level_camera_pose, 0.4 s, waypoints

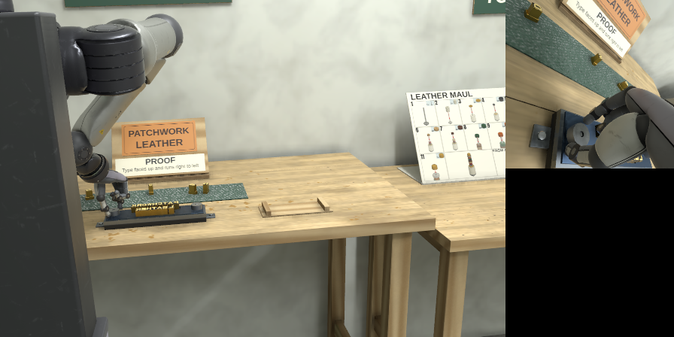R -333 400 1083, 3 100 6, 40 -7 91, 18, tips 12 18 104, 12 61 105, 6 37 62, -9 34 55. Base. Camera 435, -1 28 96, 100 3 0
R417600521503600506540493591018t500500500i500500500m500500500r500500500 B500500500

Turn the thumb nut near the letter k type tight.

R417600520500600507496493600018i500499500
